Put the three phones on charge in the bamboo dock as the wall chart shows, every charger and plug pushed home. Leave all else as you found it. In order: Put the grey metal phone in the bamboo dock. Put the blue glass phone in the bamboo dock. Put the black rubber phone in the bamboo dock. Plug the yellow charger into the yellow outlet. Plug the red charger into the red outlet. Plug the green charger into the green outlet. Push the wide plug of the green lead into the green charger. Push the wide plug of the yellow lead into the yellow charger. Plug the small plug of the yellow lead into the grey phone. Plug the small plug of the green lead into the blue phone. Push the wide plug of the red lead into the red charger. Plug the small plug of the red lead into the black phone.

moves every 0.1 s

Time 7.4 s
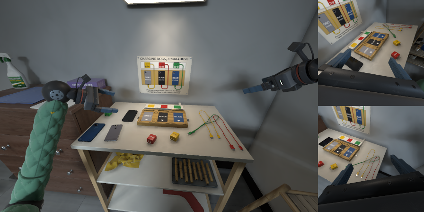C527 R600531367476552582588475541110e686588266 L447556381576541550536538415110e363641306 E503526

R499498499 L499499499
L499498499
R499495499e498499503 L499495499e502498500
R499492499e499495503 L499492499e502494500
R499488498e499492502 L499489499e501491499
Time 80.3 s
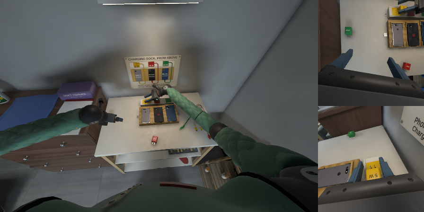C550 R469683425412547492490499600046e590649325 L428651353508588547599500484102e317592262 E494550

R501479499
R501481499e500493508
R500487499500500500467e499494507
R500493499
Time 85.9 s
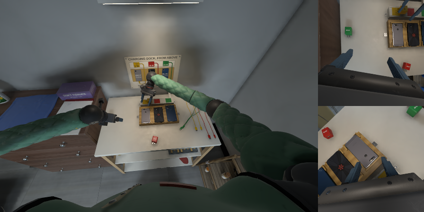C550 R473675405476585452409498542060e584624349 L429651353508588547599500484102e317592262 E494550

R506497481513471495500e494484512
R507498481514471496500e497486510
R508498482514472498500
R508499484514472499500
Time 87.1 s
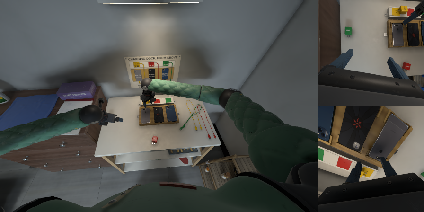C550 R479677403496600502431499428056e598609355 L429651353508588547599500484102e317592262 E494550

R502500518509471512500
R501500518507471513500
R501501518506472513500
R501501519505472514500e507500497
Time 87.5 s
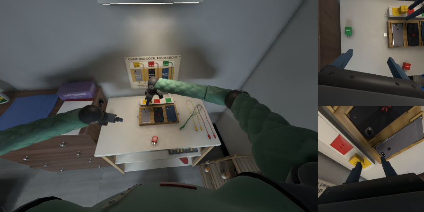C550 R479677411476597507468499405056e605609353 L428651353508588547599500484102e317592262 E494550

R501501522504472514500
R500500525503473514500
R500500526501477512500
R500500523500484508500
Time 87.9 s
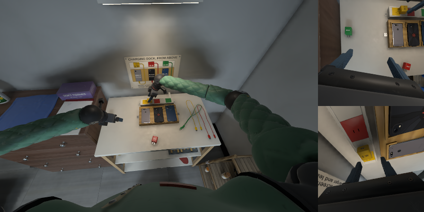C550 R479679422457590497506500400056e606609352 L428651353508588547599500484102e317592262 E494550

R500499513500492504500
R501498503501498502500
R501497499
hold
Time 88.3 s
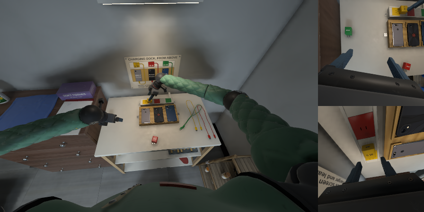C550 R478679425453588494513501401056e604610352 L428651353508588547599500484102e317592262 E494550

R501499499500500500500
hold
hold
hold
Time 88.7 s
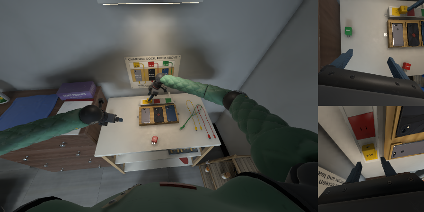C550 R478679425453588494514500401056e604610352 L428651353508588547599500484102e317592262 E494550

R502507499500501500497
R503515499
R502516499
R501514499
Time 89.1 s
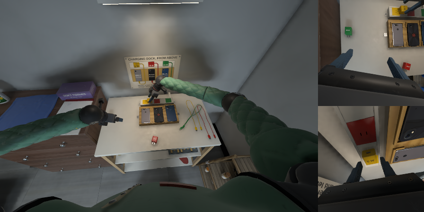C550 R479685426453588494513500401053e603613351 L428651353508588547599500484102e317592262 E494550

R501512499
R501511499
R501507499500500500500
R501504499
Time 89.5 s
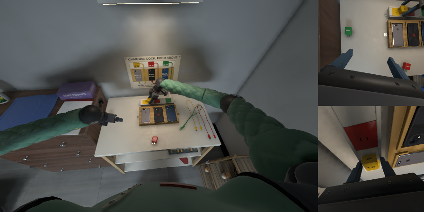C550 R479689425453588494513500401053e602615350 L428651353508588547599500484102e317592262 E494550

hold
hold
R501498499500500500460
R501498499500500500460
R501499499500500500460
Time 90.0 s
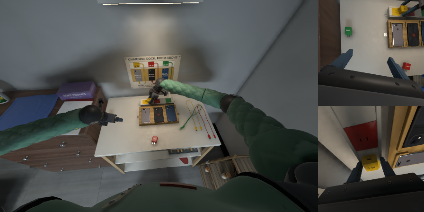C550 R479690426454588494513500401041e601615350 L428651353508588547599500484102e317592262 E494550

hold
R501499499500500500490
R501499499500500500490
R501499499500500500490
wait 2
R501490499e495495505
R501481499500502499500
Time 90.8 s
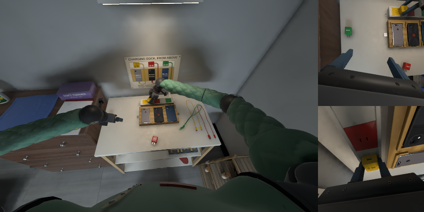C550 R479689425454588494513500401038e602614351 L428651353508588547599500484102e317592262 E494550

R501480497500510496500
R500485493499519492500
R500490490498525489500
R500493490498527488500
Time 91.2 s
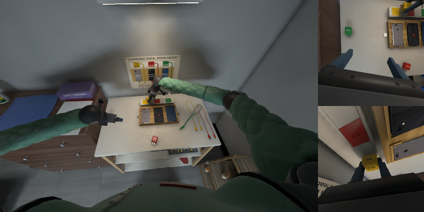C550 R479683424461592501493499400038e604610353 L428651353508588547599500484102e317592262 E494550

R500495490497529488500
R500496490496529488500e481496509
R500495490494529488500
R501495490493529489500
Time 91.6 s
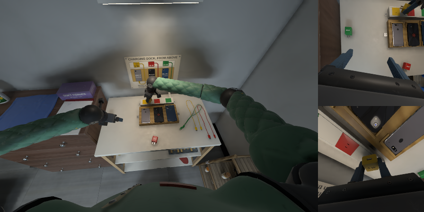C550 R479681420483598509448499415037e599608356 L428651353508588547599500484102e317592262 E494550

R501495490492529490500
R500495490491529491500
R500494490490529492500e474503505
R499494489490529493500e476503504
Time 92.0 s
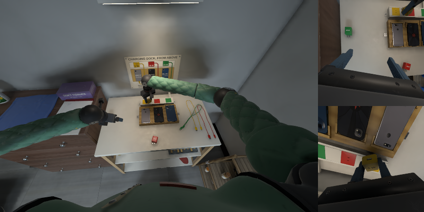C550 R478680416499600500417499445037e591609357 L429651353508588547599500484102e317592262 E494550

R499493491489529494500e478505502
R498494490488529496500e479509500
R498494492488529497500e482509499
R498494493488529498500e484510498
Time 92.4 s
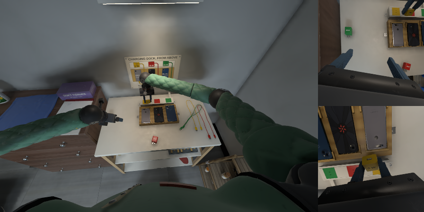C550 R478678412502599485402499480037e586611357 L429651353508588547599500484102e317592262 E494550

R497493495487529500500e487512496
R497493496487529502500e490512495
R496493499488529503500
R495495502488529504500
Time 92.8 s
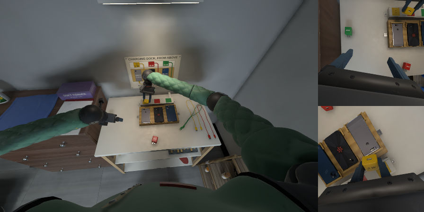C550 R476675411489593466404499528037e584616354 L429651353508588547599500484102e317592262 E494550

R495495504489530505500
R496495505490529506500
R497495506490528508500
R497497507491529509500
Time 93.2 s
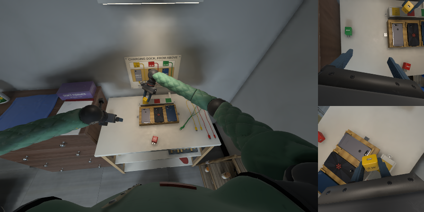C550 R473674413469587461422500562037e587624349 L429651353508588547599500484102e317592262 E494550

R497498508492529510500e510518484
R497497508493529511500
R498497508495529512500
R498498509496529512500
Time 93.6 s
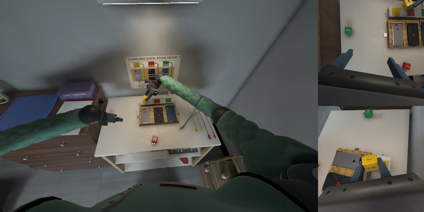C550 R472673417438574474460499592038e594633340 L428651353508588547599500484102e317592262 E494550

R497498515497526511500
R495501519497521509500
R494511514498513506500
R494519505500505502500
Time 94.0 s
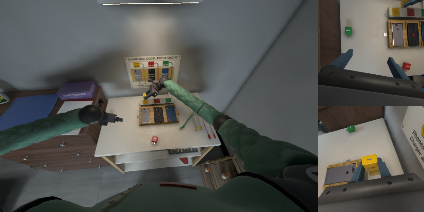C550 R469675424424565491490501599038e594640333 L428651353508588547599500484102e317592262 E494550

R496519500
R498511498501500500500
R500505498
hold
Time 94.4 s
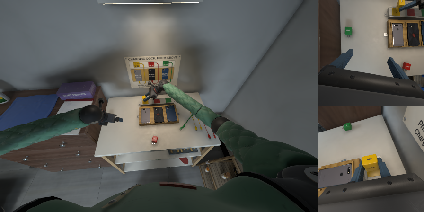C550 R468681424424564493491500600038e592642332 L428651353508588547599500484102e317592262 E494550

hold
hold
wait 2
R501500500
R501502500
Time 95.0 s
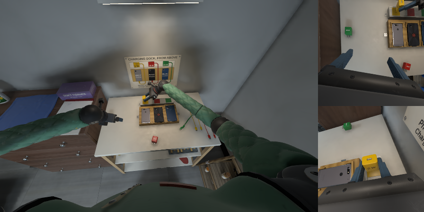C550 R468682424424564493491500600038e592642332 L428651353508588547599500484102e317592262 E494550

R501503500
R501502499
R501500499
R500499500
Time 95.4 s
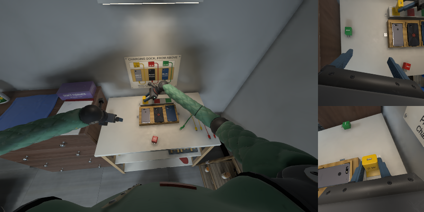C550 R468683425424564493491500600038e592643331 L428651353508588547599500484102e317592262 E494550

hold
R500499501
R500498501
hold
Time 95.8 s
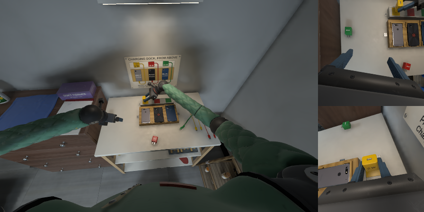C550 R468683425424565492490501600038e591643332 L428651353508588547599500484102e317592263 E494550

R499499502
R498499501
R498499499
R499499498500500501500
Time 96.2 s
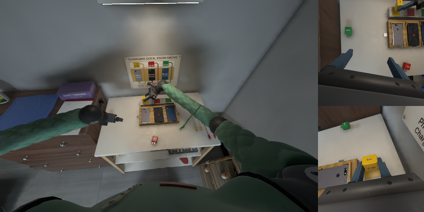C550 R467683426424564493491500600038e590642332 L428651353508588547599500484102e317592262 E494550

R500499497500500503500
R501499497500500504500
R502499497499500507500
R504499498499500510500
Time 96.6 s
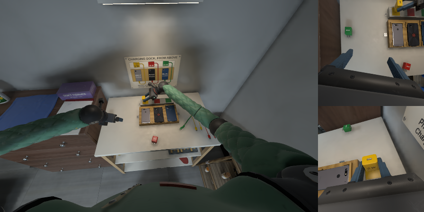C550 R467683425420559492491500600038e590645330 L428651353508588547599500484102e317592262 E494550

R505500499499500512500
R506500499499500511500
R505502499
R504503499500500501500
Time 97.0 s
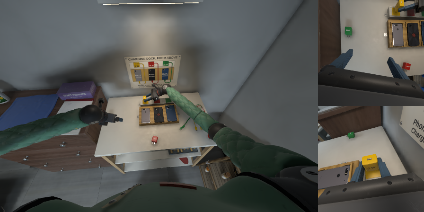C550 R468683426412547492491500600038e589649326 L428651353508588547599500484102e317592263 E494550

R503503499500500500500
hold
hold
hold
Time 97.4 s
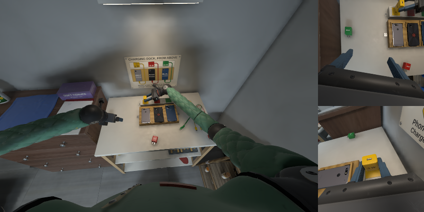C550 R469683426411545492491500600038e588649326 L428651353508588547599500484102e317592263 E494550

R502505499
R502507499
R502509499e496497505
R501511499e495497505
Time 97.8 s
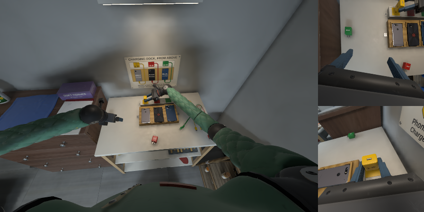C550 R469683426411545492491500600038e589649326 L428651354508588547599500484102e317592264 E494550

R501512499e493499503
R500512498
R499509498
hold
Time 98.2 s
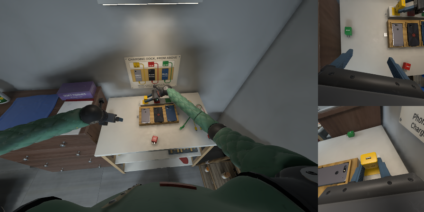C550 R469686426411545492491500600037e588649326 L428651354508588547599500484102e317592263 E494550

hold
hold
R500501499
R501498500500500499510
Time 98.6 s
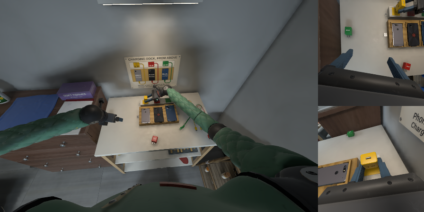C550 R469686426412546492491500600037e588649326 L428651353508588547599500484102e317592263 E494550

R502498500500500499509
hold
R501497498
hold
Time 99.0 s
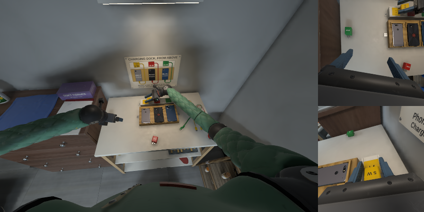C550 R470685426412546492491500600046e589649325 L428651353508588547599500484102e317592262 E494550

R501497499
R501496499
R501493499
R501490499
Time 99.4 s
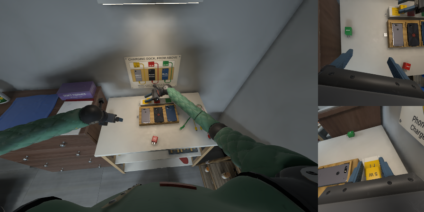C550 R470684426412547492491500600046e590649326 L428651353508588547599500484102e317592262 E494550

R501484499
R501480499
R501482499
R500488499500500500467
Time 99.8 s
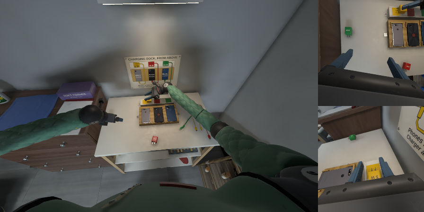C550 R470677426412547492491500600046e591647326 L428651353508588547599500484102e317592262 E494550

R499492498
R499496498
hold
R500500498
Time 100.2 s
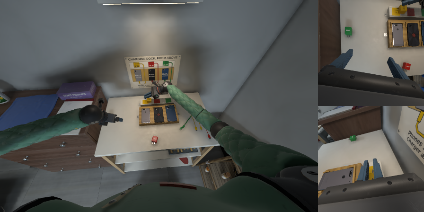C550 R469676425412547492491500600013e592647327 L428651353508588547599500484102e317592262 E494550

R501503498
R501506499
R501507499
R501507499
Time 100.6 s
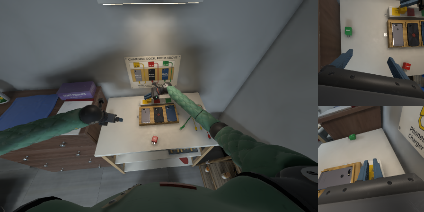C550 R469679425412547492491500600013e591648326 L428651353508588547599500484102e317592262 E494550

R501507499
R501507499
hold
hold
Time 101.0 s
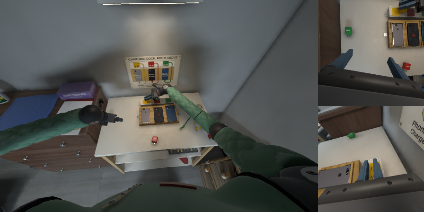C550 R469682425412547492491500600013e590649325 L428651353508588547599500484102e317592262 E494550

hold
R502505500
R501510500
R501508499
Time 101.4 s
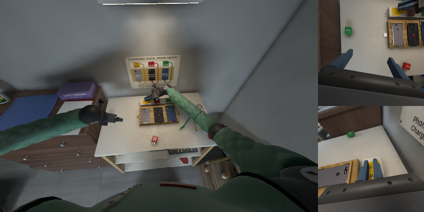C550 R469684426412546492491500600013e589649325 L428651353508588547599500484102e317592263 E494550

hold
hold
R501506499
R501510499
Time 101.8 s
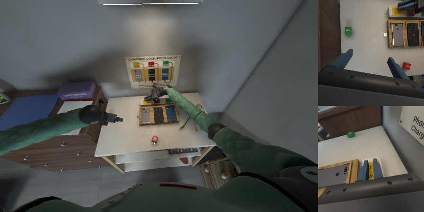C550 R469685426412546492491500600013e588649326 L428651353508588547599500484102e317592263 E494550

R502510498
hold
R502510498
hold
R502509498
R502505498
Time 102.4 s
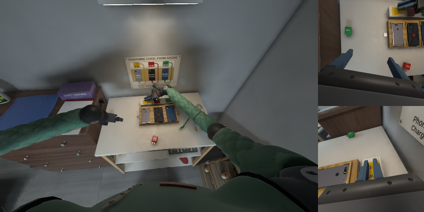C550 R469685427411545492491500600013e588650326 L428651354508588547599500484102e317592264 E494550

R502500498500500498532
R502489498
R502478498500500499540e505492508
R501474498501500500540
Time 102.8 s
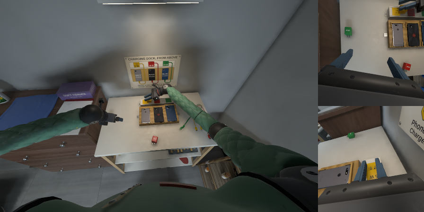C550 R469680425412547492491500600036e590648326 L428651353508588547599500484102e317592262 E494550

R501481498501500500524
R500490498
hold
hold
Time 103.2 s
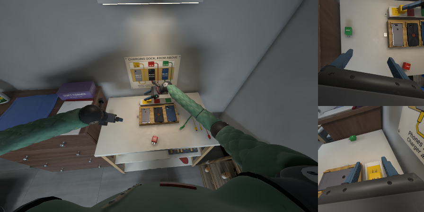C550 R469676425412547492491500600060e592647327 L428651353508588547599500484102e317592263 E494550

hold
hold
hold
R509496495500502499500 L505501505497503501500
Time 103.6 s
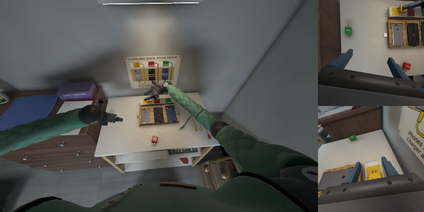C550 R469676425412547492491500600060e592647327 L428651353508588547599500484102e317592262 E494550

R519494490500506498500 L510504513494507503500
R535493484499511495500 L519508525489514505500
R548491479499515493500 L525511534484519506500
R556488476499518492500 L529512539482522507500
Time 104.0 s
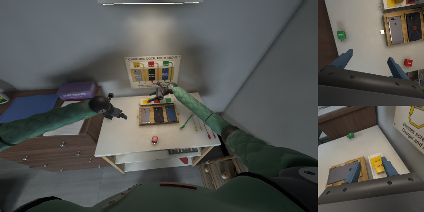C550 R479674421415552502503501600060e609647319 L434654361509594534595502469102e325596278 E494550

R559487473499519492500 L530513541481523509500
R557486472498519492500 L529512541482523511500e549505574
R557487472497519492500 L528513541483523513491
R560486471497519492500 L529513543484524514500
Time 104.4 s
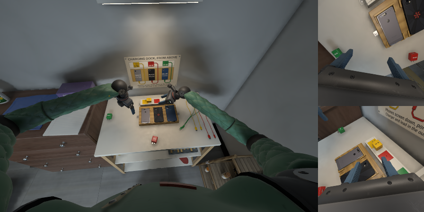C550 R506668408428564526535501594060e634642303 L447661381499600502576502435099e344599308 E494550

R557488473496518492500 L528513540486522515473
R548489477496516494500e532485475 L524510534490519514500
R538491481497513495500e517497476 L520508528493516512500
R531492484497511495500e493523467 L515508523494513511500
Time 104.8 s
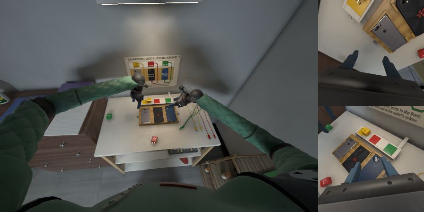C550 R525664399440571538554501584060e648637288 L456666395480597488556501417072e366597330 E494550

R533492483496512495500e473545455 L515508525494514511486
R538491481496513495500e461552449 L517509528495515511500
R544491479495515495500e454550449 L521510531495515512497e560481538
R551491476494517494500e448548451 L524512534496516513500e568479537
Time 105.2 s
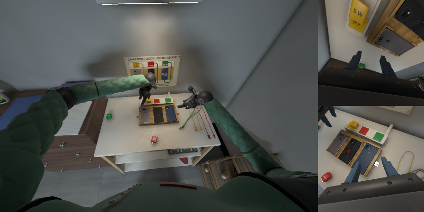C550 R544660390455577544571501571060e636656266 L465672409459590485534500406055e388592344 E494550

R556490474493518494500e446541458 L523510536497515513500
R556490472493518494500e452532466 L522512533497514512500
R553489473494516495500e461522475 L519509529499512510500
R548490476495513496500e460520483 L513507519500508506500
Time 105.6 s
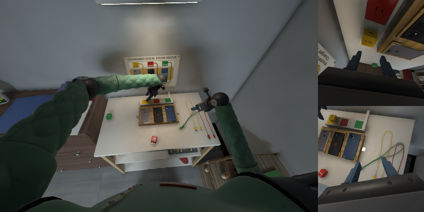C550 R567656379472584546586501550060e617669248 L474676423441580491514500401055e412589354 E494550

R544490478495510497500e454520491 L507503511500505503500
R538491481496508497500e469512496 L501501504
R532493484496507498500e494502497
R524495487497505498500
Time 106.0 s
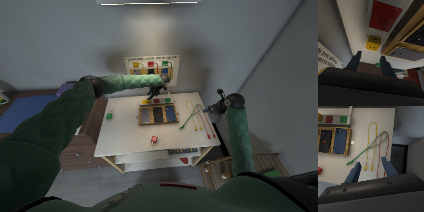C550 R583652372480587545592501540060e606674242 L476677427439579493510500401055e418589355 E494550

R515497492498503499500 L501499499
R506498496
hold
hold
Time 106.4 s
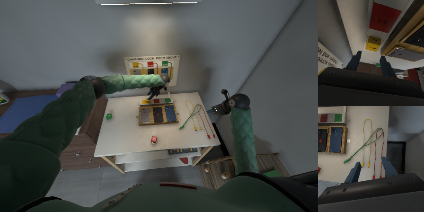C550 R589652369483588543593501536060e607674241 L476678427439579494510500400055e417589355 E494550

hold
hold
R500498499
hold
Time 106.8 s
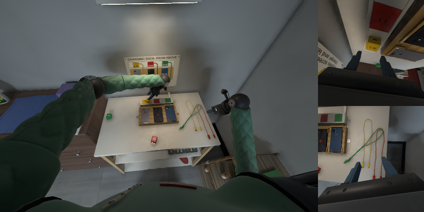C550 R589652369483588543593501536060e607674241 L476678427439579494510500400055e418589355 E494550

hold
R499499499
hold
R498499499 L498499498
R497499499 L497499498
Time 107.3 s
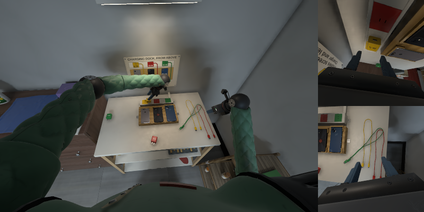C550 R589652370483588543593501536060e607674241 L476678427439579494510500400055e417589355 E494550

R497499499 L497499499
hold
hold
hold
